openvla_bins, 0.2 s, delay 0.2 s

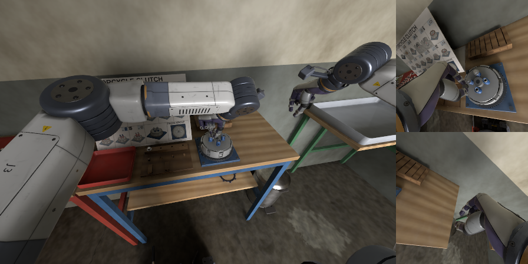R 368 -81 529, 0 76 65, 3 -65 76, 10, tips 15 29 124, 15 64 125, 6 44 74, -10 40 66, -21 39 60. L 58 4 525, 0 76 65, 56 54 -63, 1, tips 15 -35 124, 16 -57 126, 7 -45 63, -10 -43 56, -22 -42 50. Base. Camera 1308, 0 -76 -65

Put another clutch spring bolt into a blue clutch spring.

128 128 128 128 128 128 25 128 128 128 128 128 128 128 128 128 128 128 128 128 128 128 129 131 130 128 128 128 0 128 128 128 128 128 128 128 128 128 128 128 128 128 128 128 128 128 128
